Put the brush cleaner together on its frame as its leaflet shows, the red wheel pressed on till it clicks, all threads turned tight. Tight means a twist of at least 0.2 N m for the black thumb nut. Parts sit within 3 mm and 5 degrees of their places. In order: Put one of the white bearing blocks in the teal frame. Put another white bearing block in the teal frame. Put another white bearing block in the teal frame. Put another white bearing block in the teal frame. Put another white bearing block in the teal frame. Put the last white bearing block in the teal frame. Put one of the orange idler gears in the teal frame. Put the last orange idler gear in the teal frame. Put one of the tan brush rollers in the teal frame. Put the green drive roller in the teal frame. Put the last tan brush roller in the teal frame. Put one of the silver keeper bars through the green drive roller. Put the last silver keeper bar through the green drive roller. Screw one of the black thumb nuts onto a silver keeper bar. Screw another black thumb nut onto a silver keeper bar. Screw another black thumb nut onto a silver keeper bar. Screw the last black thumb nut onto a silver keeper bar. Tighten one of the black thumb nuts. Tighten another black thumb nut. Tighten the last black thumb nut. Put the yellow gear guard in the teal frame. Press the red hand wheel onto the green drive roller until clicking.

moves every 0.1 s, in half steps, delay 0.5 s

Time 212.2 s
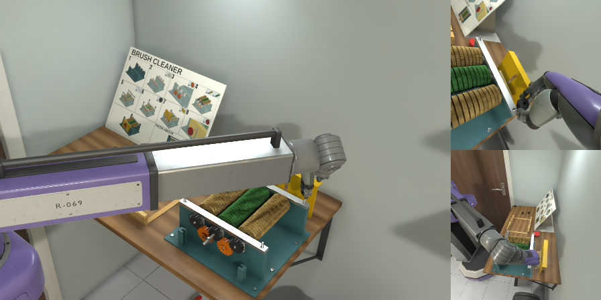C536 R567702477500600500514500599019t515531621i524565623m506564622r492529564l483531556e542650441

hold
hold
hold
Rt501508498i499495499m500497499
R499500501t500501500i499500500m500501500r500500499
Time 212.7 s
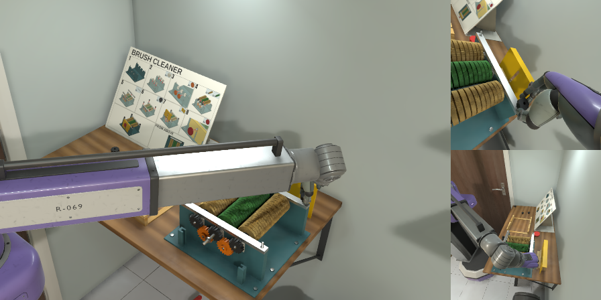C536 R567707476499600501514499599019t515531621i524565623m506564622r492529564l483531556e543656440

R497498503499500499500t500499500i500501500r500500499
R500498500497500497500m500501500r499500500
R520498480t500500499i500501500m500501500r499500500
R538498459t500499500i500502500m500501500r500500499
R534498446t500495500i500503500m500505500r500500501l500500501
R510500448i498497499r500500505l500500502
R472498463i498494499r500501510l500500505
R442498487i499493499m500502501l500500507
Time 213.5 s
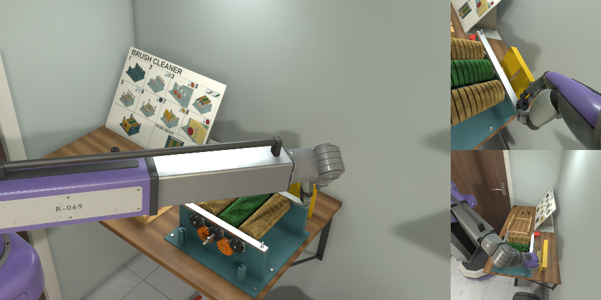C536 R568707475500600500513500599023t515529622i525569623m506566622r492529564l483531556e544655440

R428498513t500499500r499502508l500500510
R434498530l500501509
R455500542i501503500m501506501
R484502547m502512503r500501501
R524502530m501514503l500501502
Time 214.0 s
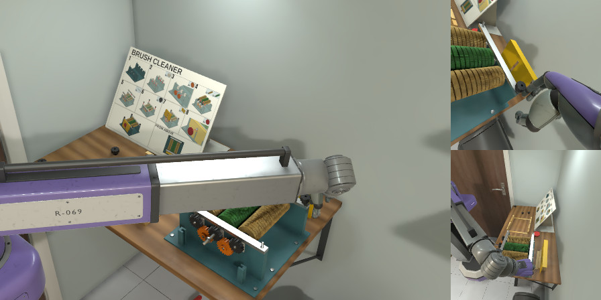C536 R568707466501600500514499599030t515524622i522568622m506571622r492530573l482531561e543655431

R552502507m501513503
R564498484
R559498475i500501501
R540498463i498496501m499496500
R510498456i498491500m499494499
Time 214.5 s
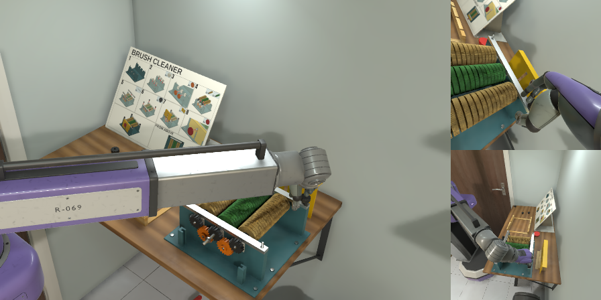C536 R561707474501600500514500599033t515524622i524571622m507573623r491532578l482532569e536655438

R470498467i499491499
R442498490i500494499
R431498513i501499500
R436498527
R455500542i501503501
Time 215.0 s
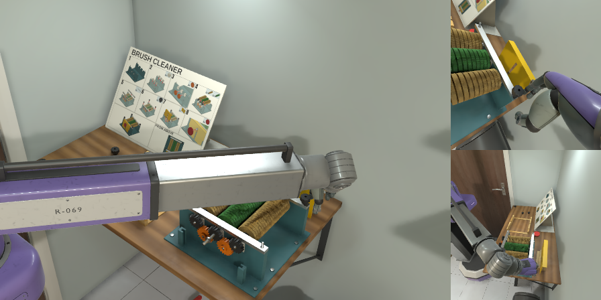C536 R572707468500600500514500599036t515523622i523575624m506575624r491532578l482532570e548655433

R484502549i500503500m501511503
R524502533m501513504
R554500506m501512503
R565498483m500504501
R558498473
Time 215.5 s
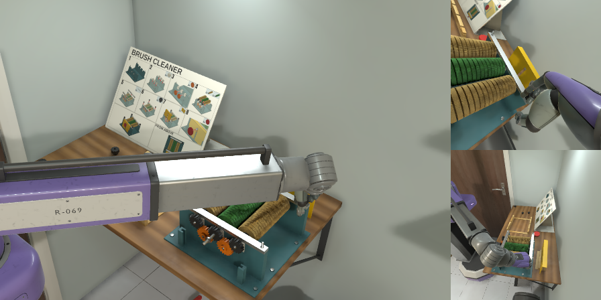C536 R559707470501600500514499599028t515523622i524570623m506563620r491532578l482532570e535655435

R537498463i499495500m500496500
R510498456i499491499m500496499
R472498469i499490499m500496499
R443498491
R431498513
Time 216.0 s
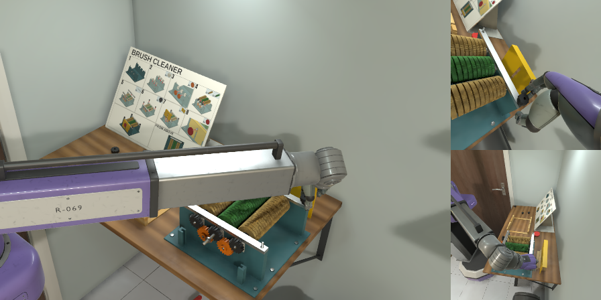C536 R570707472500600500513500599039t515524622i525579623m507577624r491532578l482532570e546655437

R435498528i501503501
R455500542i501503501m501506502
R483502548i501503501m501512504
R523502531m501513503
R552502507m500512503
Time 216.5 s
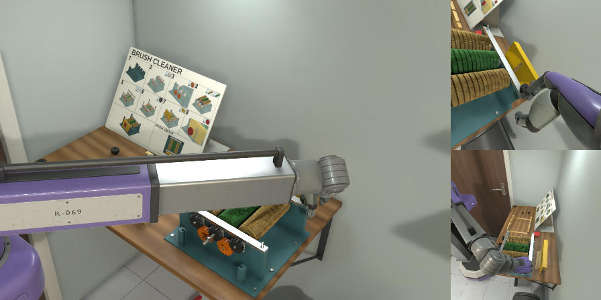C536 R565708466501600500514500599028t515523622i523568622m505566621r491532578l482532570e540655432

R564498484m500504501
R561498473m499499500
R538498462i498496499m500496499
R510498456i497491499m500496499
R470498467i498490499m500496499
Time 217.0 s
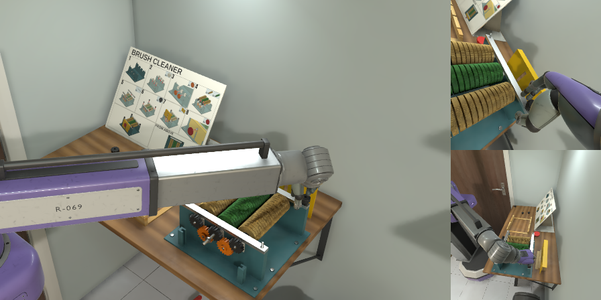C536 R564708474500600500514500599036t515524622i524572623m507577624r491532578l482532570e540656438

R442498490
R431498513
R436498527i501503500
R453498544i501503501m501506502
R484500549i501503501m501512504
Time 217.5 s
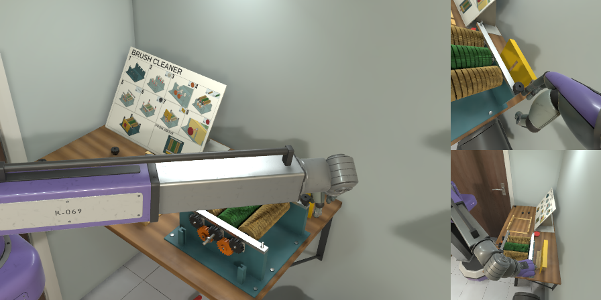C536 R571708466500600500514500599033t515523622i522570623m507573623r491532578l482532570e546656432

R524502533m501513504
R549502507m501512503
R540500494
R517498494
Rm499497499
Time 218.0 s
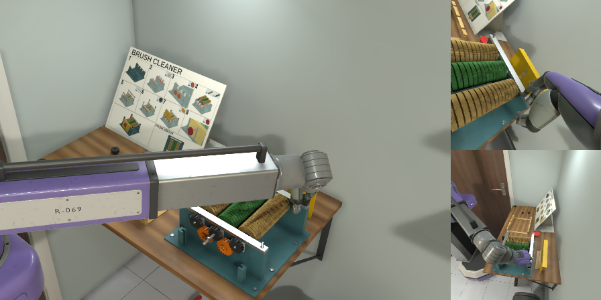C536 R559707472501600500514500599030t515524622i523571623m506566621r491532578l482532570e535655437

Ri499498499m499495498
Ri499497499m499495499
R508498494i499496499m500495499
R528496489m500495499
R537496480i499495499m500495499
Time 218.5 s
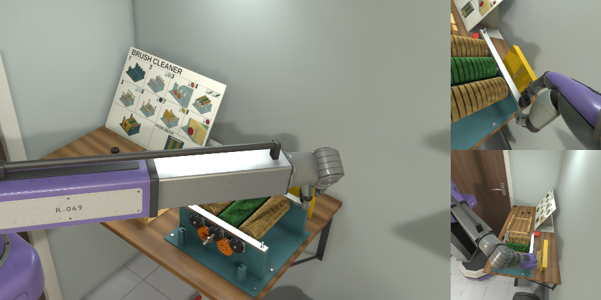C536 R566708474500600500513500599037t515524622i524574624m507578624r491532578l482532570e542656438

R530498470i498491499m500498499
R510498465i498490499m500501500
R492498466i499490499
R472498477
R456498490i501502501
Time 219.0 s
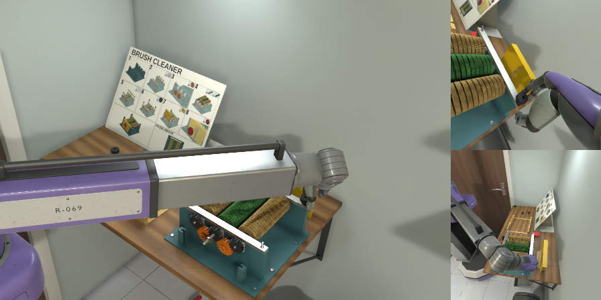C536 R571708472500600500514500599036t515523622i525578623m506571623r491532578l482532570e546656437

R448498501i501504501
R446498514i501505501
R453500527
R466500540m501507502
R487502541m501510503
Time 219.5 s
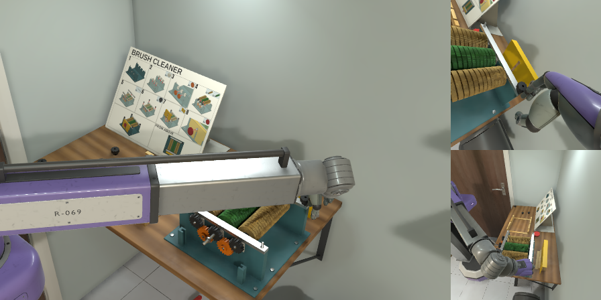C536 R568708466500600500514500599031t515523622i523567622m506572622r491532578l482532570e543656431

R506502534m501512504
R524500518m500505502
R540496503m500499500
R551496492
R554498483m500496499
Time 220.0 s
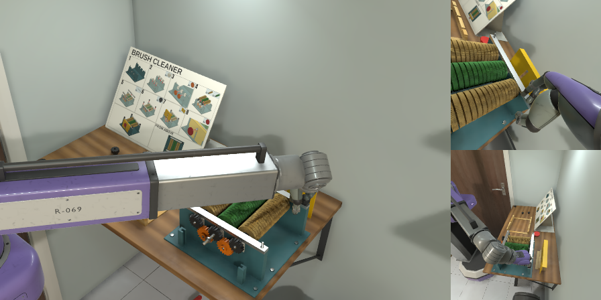C536 R559708472501600500514500599032t515524622i524572623m506570622r491532578l482532570e534656437

R544498476
R527498467
R509498463i498493500
R492498466i499491499
R473498476i499491499
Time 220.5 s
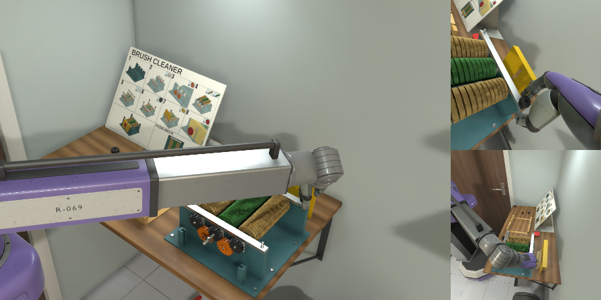C536 R569708473500600500513500599036t515523622i525576623m507573623r491532578l482532570e544656438

R456498490i500496499
R446498503i501500500
R443498514i501503501
R450500527i500504501m500503501
R467502538i500503500m501508502
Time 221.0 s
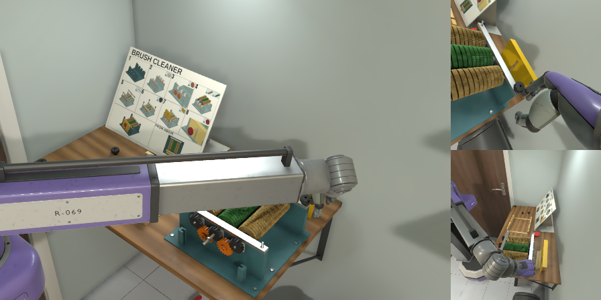C536 R571708466500600500514500599032t515523622i523569623m507572623r491532578l482532570e546656432

R489502540m501511503
R507500533m501512503
R524498518m500507501
R540498503m500500499
R538498501m499497499
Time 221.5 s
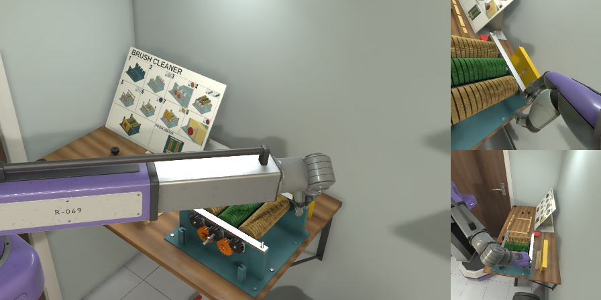C536 R559708470501600500514500599029t515523622i523572623m506565621r491532578l482532570e535656435

R523496511m500496499
R507496516m500496499
Rm500498500
R499498501
hold
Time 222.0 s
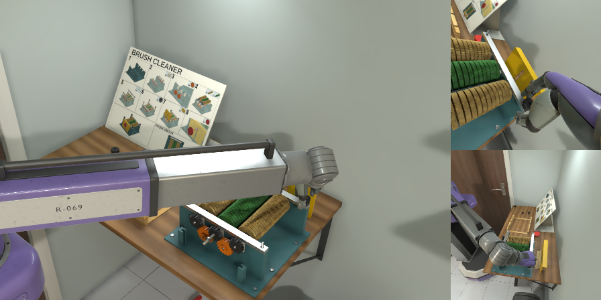C536 R565708474500600500514500599035t515523622i524572623m507576623r491532578l482532570e541656439

hold
Rt500502500i500498500m500497500
Rt500506500i500495500m500493500
Rt500509500i500492500m500490500
Rt500509501i500491500m500495500
Rt500498500i500496500m500496500
Rt500500499i500497500m500498499
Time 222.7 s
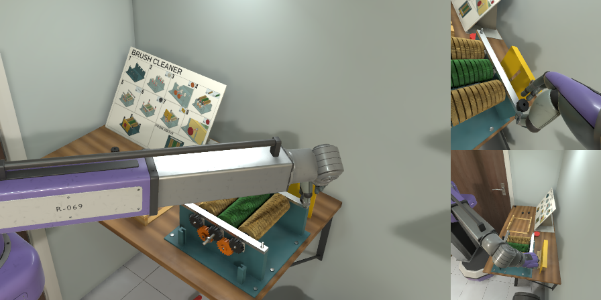C536 R567708476500600500514500599033t515524622i524572623m506571623r491532578l482532570e542656441

Rt501514495i499495499m500492497r500499498l500500499
Rt503527490i498490497m499487495r500499496l501499497
Rt504534484i498485495m499483492l502499496
Rt505533485r500499496l502499496
R500498500500522500500m499483492r500499496l502500496
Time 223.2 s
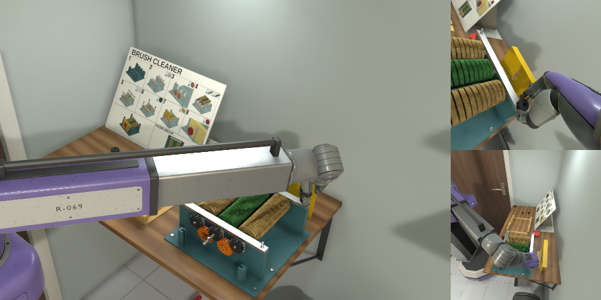C536 R567708476500600500514500599022t515527622i524564623m506564623r491532578l482532570e542656441

R500498500500558500500r500499496l501499496
R497498500500586500500t504531486r500499496l501499496
R497498500500598500500t504530487i497487496m499484493r500499496l500499496
R500498500499600499500t505528488i497489496m499485493r500499496
R500498500499602499500t506526489i497490497r500499496
R499498499500602497500t507524490m500486494r500499496l500501499
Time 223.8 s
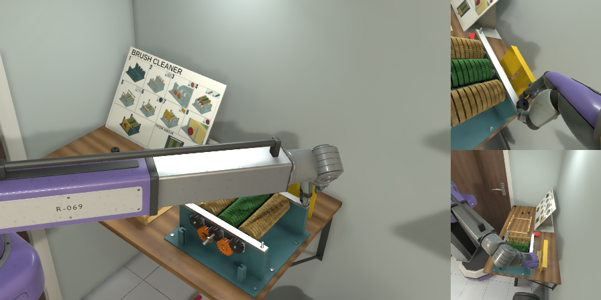C536 R567708476500600500524500597018t515530622i525562622m506563623r491530573l484531564e538656441

R500498497500602497500t509524491r500500496l500501499
R500498497499602499500r500500496l500501499
R499498499497602500500
R500496497499580499500t511523491r500500497
R500496497499544499500t512522491m499484493
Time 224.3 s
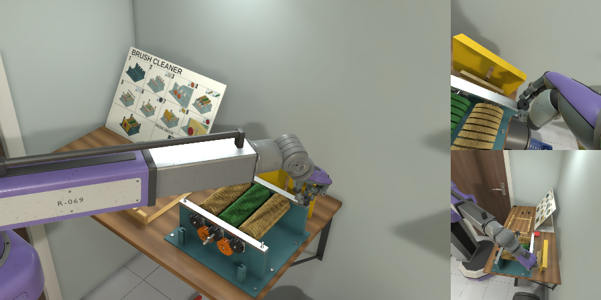C536 R566708476499600500588501547018t510530621i524562622m505564623r492529568l483530559e520656452

R499496496499516499500t514522491l501500500
Rt515523491
Rt516523491
Rt512517494i498493498m498488495
Rt504506499i499498500m499496499r500500499
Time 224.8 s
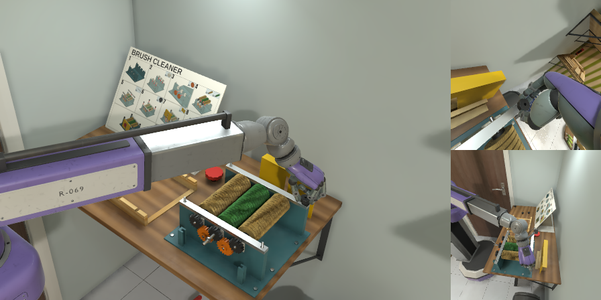C536 R567708477500600501596500472017t508531621i524562622m507565623r492529565l483531557e517656468

Rt499500500i500501500m500501500r500500501l500500501
Rt499500500r500500501l500500501
Rt500500499m501501500r499500500l500500501
Rt500499500i500500499m500501500r500500499l500500499
Rt500497500i500502500m500503500l500500499
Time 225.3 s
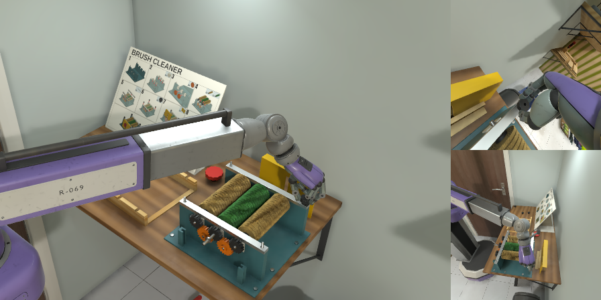C536 R567708477501600500595499470018t510530621i525562622m507565623r492528565l483531556e517656468

Rt502493499i499507500m500506499r500500503l500500504
Rt504493500i499510500m500506499r500501507l500500505
Rt505496500i499508500r500501505l500501510
Rt504499501i500503501m499502500r500501503l500500505
Ri500499500m499500500r499502506l500501508
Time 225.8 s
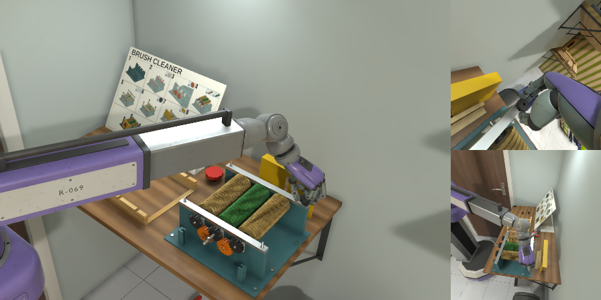C536 R567708476501600500595499469023t509528622i525565622m507567624r492528565l483531556e517656468

R499494499r499502506l500501506
R497472500i500499500r500501503l500501506
R489450506500498500500r500501502l500501502
R455454525500490500500l500501502
R417474547500482500500
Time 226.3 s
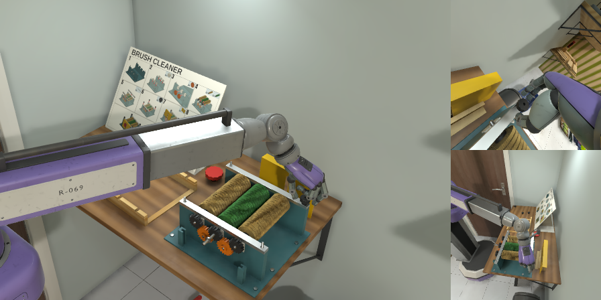C536 R567708476501600500595499469037t514522622i524574623m506573623r492530573l482531565e517656468

R391492561500478500500
R383500569500476500500
R383504569499474501500
R383506569500472503500
R383508569501470501500
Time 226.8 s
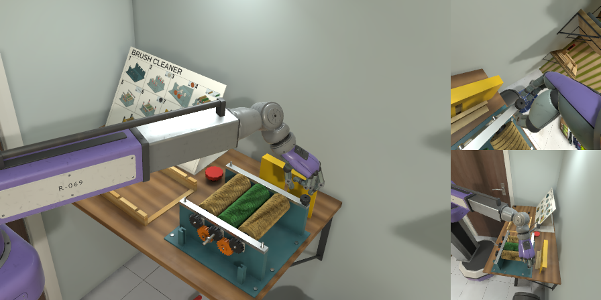C536 R559700481501600500597499475036t514522622i524573623m506573623r491532579l482532570e509649471

R383510569501470501500
R380512569501470501500
R383512569501470501500
R383514569501468501500
R383514569500468503500
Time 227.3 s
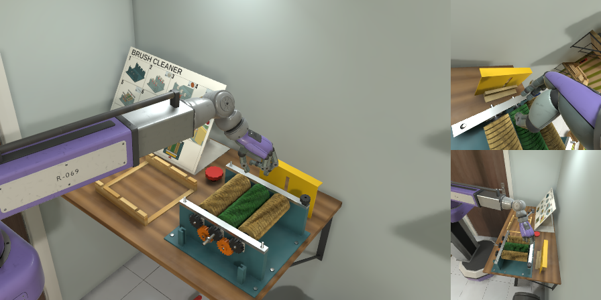C536 R529701499501600500600499498036t514522622i524573623m506573623r491532579l482532571e483650479

R383516569500468503500
R383516569501468501500
R384518568501468501500
R383518569501466501500
R385520569500468503500
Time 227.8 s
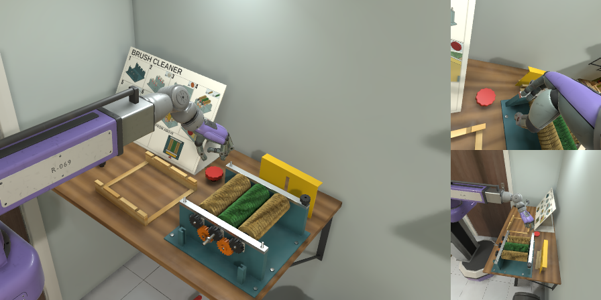C536 R500705517501600500597499524036t514522622i524573623m506573623r491532579l482532571e458653486

R385522569501470501500
R384524568501470501500
R384524568501470501500
R385526569500472503500
R387530568500472503500
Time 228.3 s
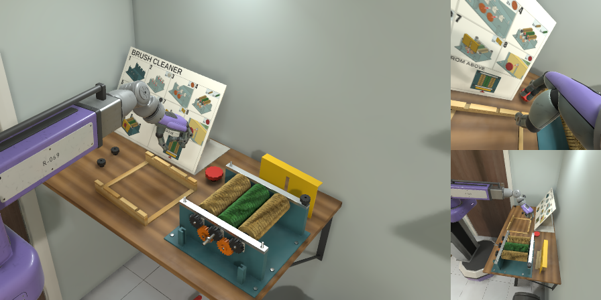C536 R470709534501600499587499550036t514522622i524573623m506573623r491532579l482532571e437656495

R390536565501474501500
R397544561503476503500
R422554547503482503500
R453554530501488501500
R479536513501494501500
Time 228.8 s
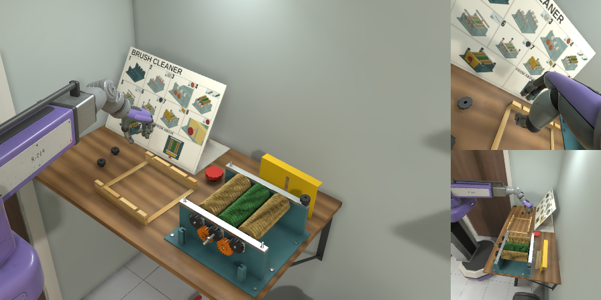C536 R441716552501600499572500569036t514522622i524573623m506573623r491532579l482532571e418662506

R494514503
hold
hold
hold
hold
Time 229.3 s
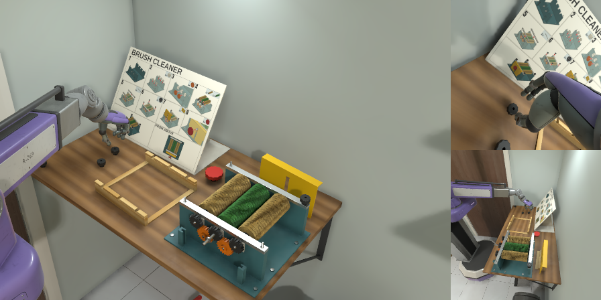C536 R424728562501600500562500579036t514522622i524573623m506573623r491532579l482532571e407672514

hold
R503498497
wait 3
R500514497
R500530497499498501500
R500540497
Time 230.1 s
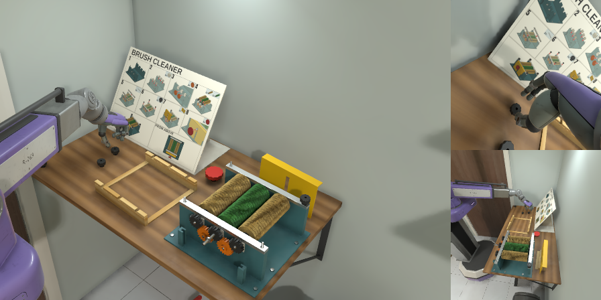C536 R425728562500600500562500579036t514522622i524573623m506573623r491532579l482532571e407672513

R501536499500500500500
R501522496
R500508497
hold
R501498499
